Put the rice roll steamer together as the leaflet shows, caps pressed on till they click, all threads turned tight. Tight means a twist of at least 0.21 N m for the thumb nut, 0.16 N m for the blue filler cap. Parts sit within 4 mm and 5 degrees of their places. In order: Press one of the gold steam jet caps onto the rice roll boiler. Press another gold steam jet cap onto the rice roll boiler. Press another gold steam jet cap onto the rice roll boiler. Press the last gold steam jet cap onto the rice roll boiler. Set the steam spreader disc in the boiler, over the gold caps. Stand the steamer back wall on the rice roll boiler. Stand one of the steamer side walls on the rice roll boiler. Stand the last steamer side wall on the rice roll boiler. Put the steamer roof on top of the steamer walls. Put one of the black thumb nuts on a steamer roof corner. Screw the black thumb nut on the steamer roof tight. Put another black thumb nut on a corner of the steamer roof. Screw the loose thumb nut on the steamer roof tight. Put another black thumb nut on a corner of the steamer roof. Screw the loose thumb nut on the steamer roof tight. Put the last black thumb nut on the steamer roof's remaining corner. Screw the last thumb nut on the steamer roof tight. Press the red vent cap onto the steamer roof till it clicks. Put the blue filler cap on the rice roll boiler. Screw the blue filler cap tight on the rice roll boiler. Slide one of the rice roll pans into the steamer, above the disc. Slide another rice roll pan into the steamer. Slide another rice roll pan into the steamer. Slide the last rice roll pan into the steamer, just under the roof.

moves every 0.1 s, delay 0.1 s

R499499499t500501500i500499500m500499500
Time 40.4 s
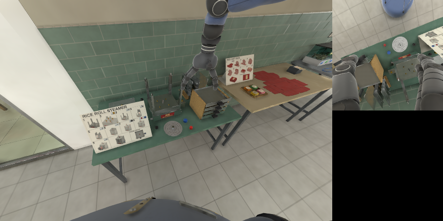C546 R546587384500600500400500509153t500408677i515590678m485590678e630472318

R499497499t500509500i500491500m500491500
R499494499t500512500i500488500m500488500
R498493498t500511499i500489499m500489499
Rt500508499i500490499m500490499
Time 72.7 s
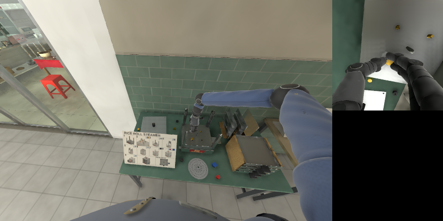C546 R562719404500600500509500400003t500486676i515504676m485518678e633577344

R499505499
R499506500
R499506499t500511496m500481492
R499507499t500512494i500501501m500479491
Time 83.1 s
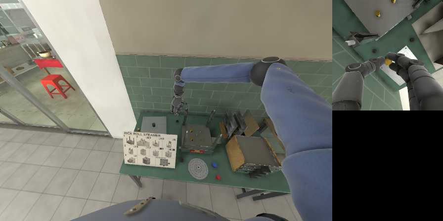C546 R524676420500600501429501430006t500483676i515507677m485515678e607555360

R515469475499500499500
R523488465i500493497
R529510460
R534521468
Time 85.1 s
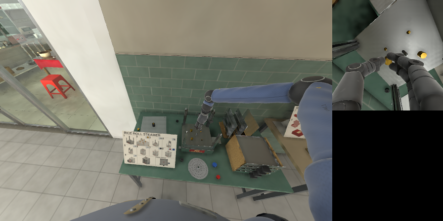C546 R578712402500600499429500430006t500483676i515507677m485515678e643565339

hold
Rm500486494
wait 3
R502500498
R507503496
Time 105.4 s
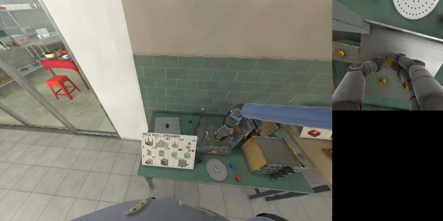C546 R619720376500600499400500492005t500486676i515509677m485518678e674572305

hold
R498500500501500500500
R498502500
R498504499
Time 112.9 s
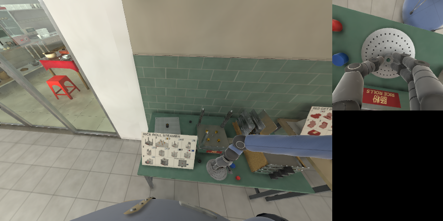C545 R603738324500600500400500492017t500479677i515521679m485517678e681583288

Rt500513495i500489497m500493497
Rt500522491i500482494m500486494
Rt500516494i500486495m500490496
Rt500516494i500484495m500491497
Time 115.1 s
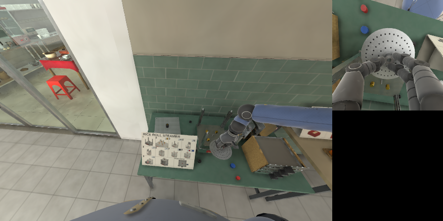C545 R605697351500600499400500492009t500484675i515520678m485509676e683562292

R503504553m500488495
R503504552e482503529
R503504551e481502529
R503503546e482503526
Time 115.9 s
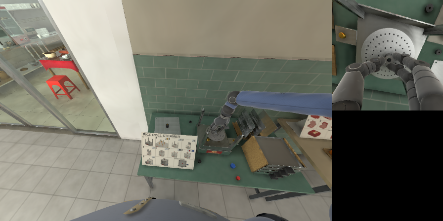C546 R609703387500600499400500492009t500484675i515520678m485509676e669564313

R499502501
hold
hold
R499502499
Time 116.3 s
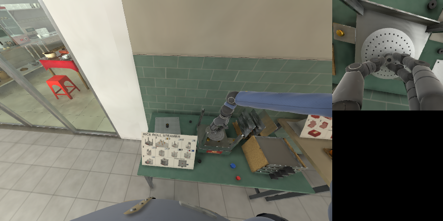C546 R609704389500600500400500492009t500484675i515520678m485509676e667565315

R499507500
R499509500
R499507499
hold
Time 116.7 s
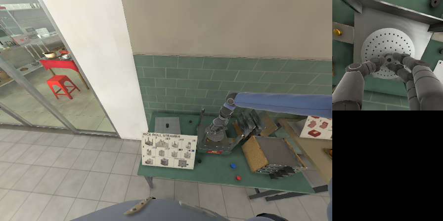C546 R609708389500600500400500492009t500484675i515520678m485509676e667566316

hold
R499497499i500469485m500490496
hold
hold
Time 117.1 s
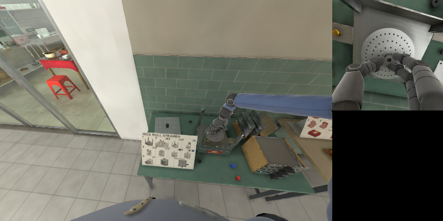C546 R609709389500600500400500492009t500484675i515520678m485509676e667567316

R499500499
R499501499
R499502499
R499502499
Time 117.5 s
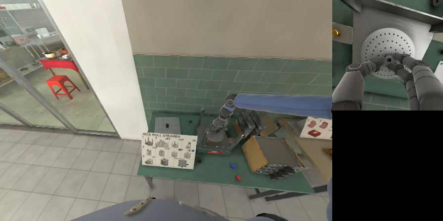C546 R609710389500600500400500492009t500484675i515520678m485509676e666567316

R499503499
R499503499
R499504499
R500504499
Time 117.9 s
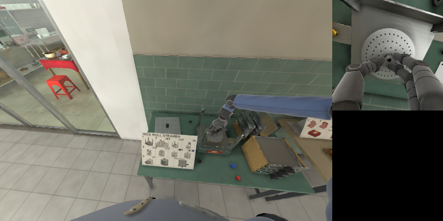C546 R609711389500600500400500492009t500484675i515520678m485509676e666568316

R500504499
R500504499
R500504498t500526487i500468484m500491497
R499504498
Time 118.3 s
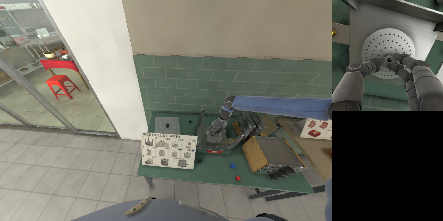C546 R609714389500600500400500492009t500484675i515520678m485510676e666570316

R499504499
R500504498
R499498499
hold
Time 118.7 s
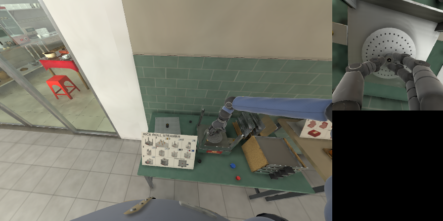C546 R609715389500600500400500492009t500484676i515520678m485509676e666571317

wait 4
Rt500523489i500473487m500493497
Rt500510496i500488496m500497499
Rt500499500i500501500m500501500
R499499498t500498500i500501500m500502500
Rt500497500i500502500m500503500
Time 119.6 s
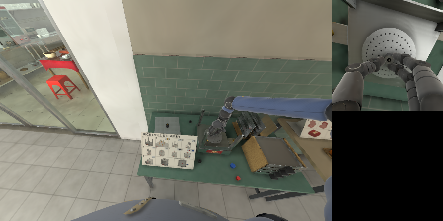C546 R609715389500600500400500492012t500482676i515522678m485510676e665571317

Rt500497500i500503500m500504500
Rt500491500i500508500m500516501
Ri500509500m500520502
R499498498i500505500m500520502
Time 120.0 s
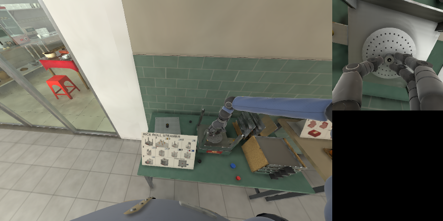C546 R609715389500600500400500492026t500475676i515527678m485519677e665571317

Ri500499500m500508501
Rm500500501
Ri500497500m500496500
hold
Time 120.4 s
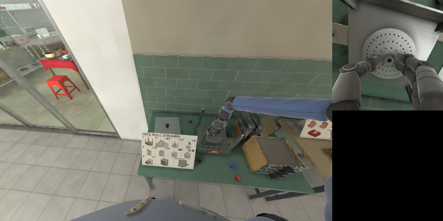C546 R609715389500600500400500492036t500472676i515529678m485530678e665571317

hold
R499490499
R499480499
R499470500
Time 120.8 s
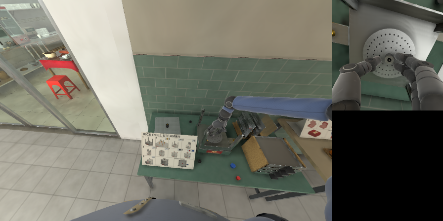C546 R609713389500600500400500492034t500472676i515528678m485528678e666570316

R499465499
R499460499e506481495
R499457500e505478496
R498461500
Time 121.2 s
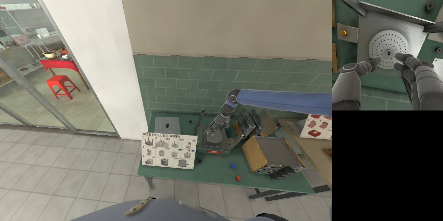C546 R609698389500600500400500492034t500472676i515528678m485528678e669563314

R499468499
R499477499
R500484499
R499491499
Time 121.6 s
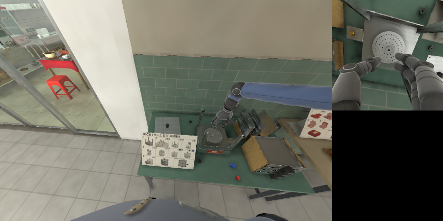C546 R609686389500600500400500492034t500472676i515528678m485528678e671557312

R498496499
hold
hold
hold
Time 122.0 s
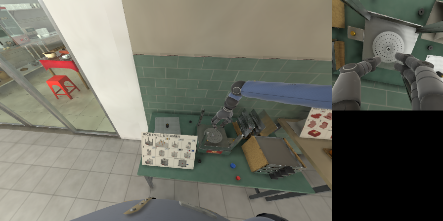C546 R609685389500600500400500492034t500472676i515528678m485528678e671556312

hold
hold
R499499498
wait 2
R499498499
hold
B501498500
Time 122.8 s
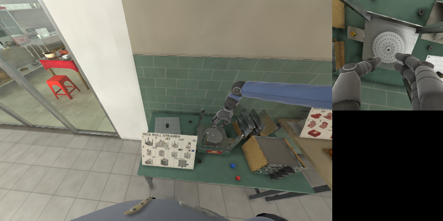C546 R609685389500600500400500492034t500472676i515528678m485528678e671556312

B502492500
B505483500
B508475501
B510468501
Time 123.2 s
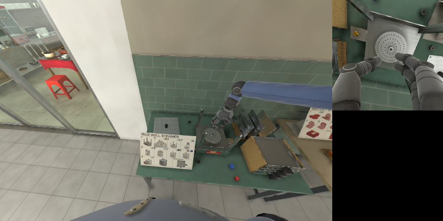C545 R610685389501600500400501492034t500472676i515528678m485528678e671556311

B511462501
B512459500
B513458500
B512460501
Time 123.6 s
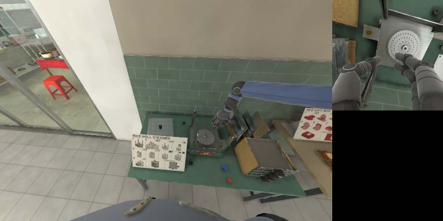C546 R609686389500600500400500492034t500472676i515528678m485528678e668556311

B511462501
B510467500
B508475500
B505483500
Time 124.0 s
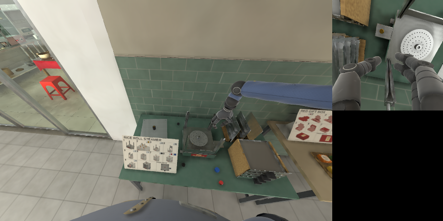C546 R608685389500600500400500492034t500472676i515528678m485528678e668556311

B502492500
hold
hold
hold
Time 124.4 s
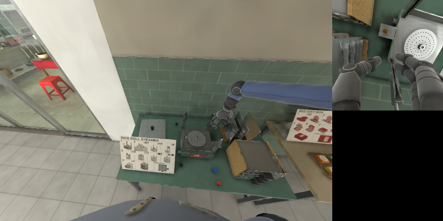C546 R608685388500600500400500492034t500472676i515528678m485528678e670556312

hold
hold
hold
hold
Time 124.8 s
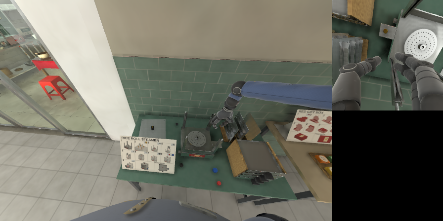C546 R609685389500600500400500492034t500472676i515528678m485528678e671556311

hold
R499489499t500504501i500495500m500495500
R502481499
R513479502500501500500t500499500i500499500m500499500
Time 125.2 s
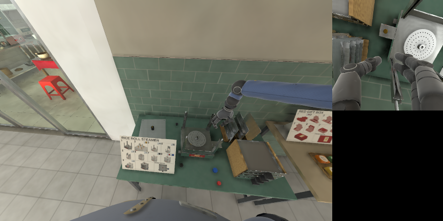C546 R609683389500600500400500492030t500473677i515526678m485526678e671556311

R526483505500502500500t500506498i500495499m500495499
R540489507500503500500t500502500i500499500m500498500
R548495508500503500500e510497485
R552497510500503500500t500499501e509498487
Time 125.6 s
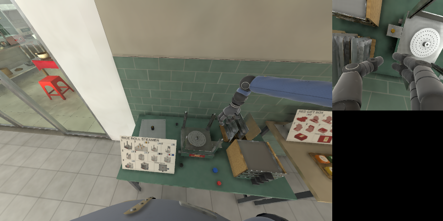C546 R622677391500600500400500495023t500477676i515522678m485522678e675553306

R552497511500503500500e507498490
R552496510500503499500
R552496509501503499500
R552497509501504499500
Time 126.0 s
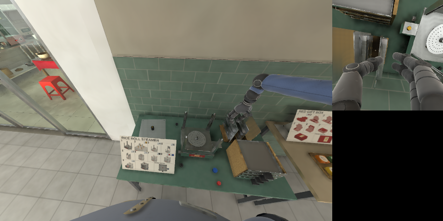C546 R644677396499600499400499499024t500476677i515523678m485522678e678552301

R553497510501504499500
R553497510500503499500
R553496510500503499500e496500506
R550496510501503499500e495499507
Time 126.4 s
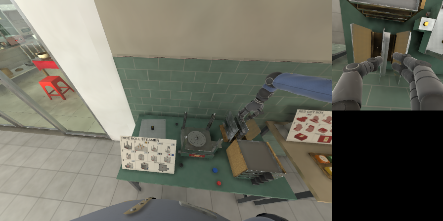C546 R667677400499600499400499504024t500476677i515523678m485522678e679553299

R546496509501503499500e494502509
R539497507500503499500e494504512
R531498505e493504513
R520502503501501498500
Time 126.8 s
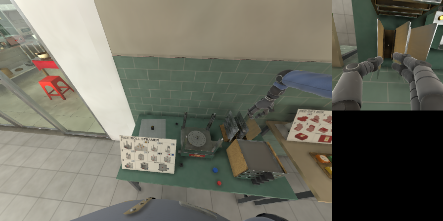C546 R686674404499600499400499508024t500476677i515523678m485522678e677550301

R512504502
R504505500500501499500
hold
hold
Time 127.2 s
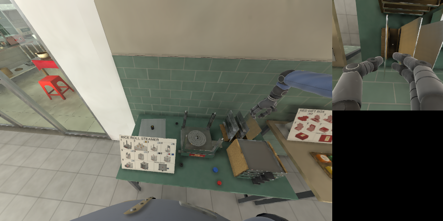C546 R691676405500600500400500509024t500476677i515523678m485522678e676551303

hold
R502506496e496504506
R506515494e497508505
R505521494e496513508
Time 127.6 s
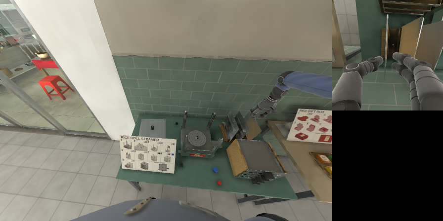C546 R692679404500600500400500510024t500476677i515523678m485522678e676552303

R501523497500499500500
R499518499
R498517498
R499506499
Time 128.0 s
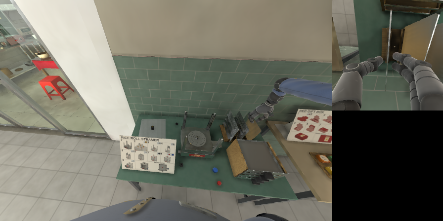C546 R693689404500600499400500509024t500476677i515523678m485522678e675556305

hold
hold
hold
Rt500505500i500496500m500496500
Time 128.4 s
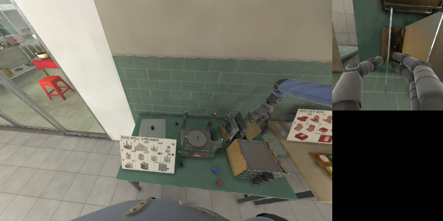C546 R693690404500600500400500509024t500476677i515523678m485522678e675558305

Ri500495500m500495500
Rt500505500i500495500m500495500
Rt500505500i500495500m500495500
Rt500505500i500495500m500495500
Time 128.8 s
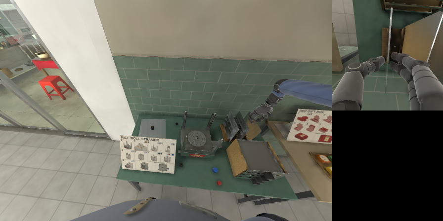C546 R693690404500600500400500509014t500482677i515518678m485517678e675558305

Rt500505500i500495500m500495500
Rt500505500i500495500m500495500
Rt500505500i500495500m500495500
Rt500505500i500495500m500495500
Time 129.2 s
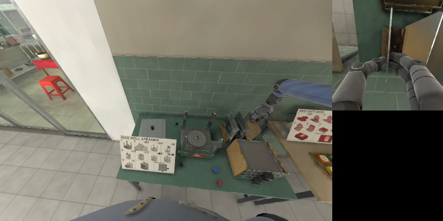C546 R693690404500600500400500509002t500488677i515512678m485512678e675558305

Rt500505497i500496498m500496498
Rt500516492i500488494m500488494
Rt500526485i500480490m500480490
Rt500528483i500478489m500478489
Rt500528484i500478489m500478489
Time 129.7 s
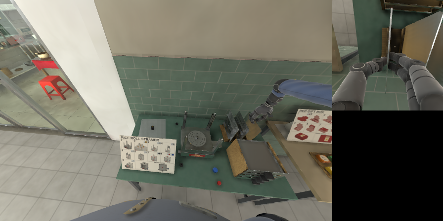C546 R693690404500600500400500509000t500491676i515510678m485510678e675558305

hold
R499496498
hold
R499496499
hold
R499496499
hold
R499492499
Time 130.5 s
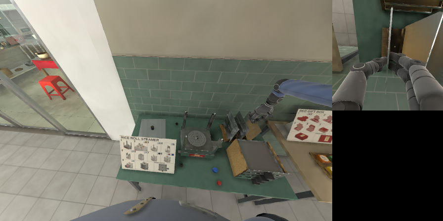C546 R693690404500600500400500509000t500491676i515510678m485510678e675558304

R499483499
R498472498
R498464498
R498454499
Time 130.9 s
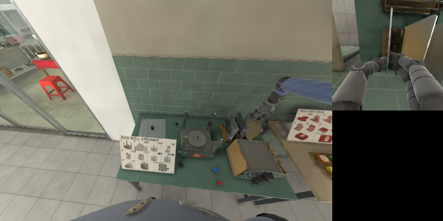C546 R693685403500600500400500509000t500491676i515510678m485510678e676555303

R499447499e501478499
R497444499500500500500e501476497
R495444499e499479500
R490444499499498500500e498479500
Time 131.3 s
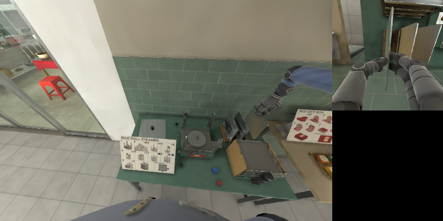C546 R693666403500600501400500509000t500491676i515510678m485510678e678546298

R485444499499494500500
R478447498499490500500
R473449497499486500500
R469451497500483500500
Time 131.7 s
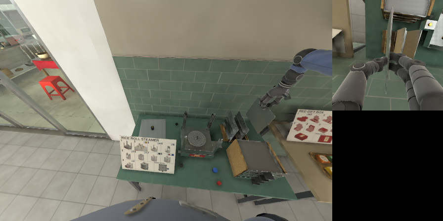C546 R687644403500600501400500501000t500491676i515510678m485510678e679537295

R466453498500483500500e494477504
R464454498499483500500e491470505
R463454498499483500500e488465508
R462456497499482500500e487464507
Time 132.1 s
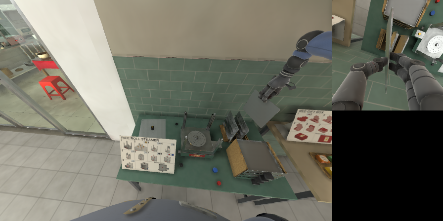C546 R674625403500600501403501477000t500491676i515510678m485510678e678526293

R461458497499482500500e486466507
R457464497499482500500e484465508
R452471497499481500500e480459508
R448479497499481500500e479463510
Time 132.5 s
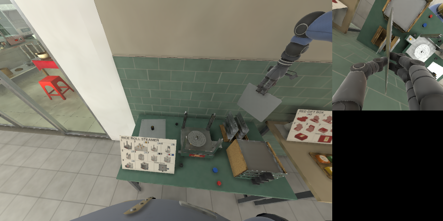C546 R659609402501600501412501453000t500491676i515510678m485510678e674511294

R446488496499482501500e483477511
R445497496499483501500e488490512
R445502496500483501500e489496515
R445503496500483500500e488497517
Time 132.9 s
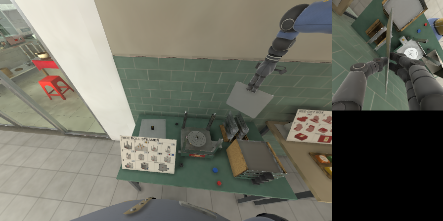C546 R637604401501600500427501431000t500491676i515510678m485510678e668499297

R445503496500483500500e486497518
R444502497500483501500e485497519
R444502497500483501500e484497519
R444502496500483501500e482496521
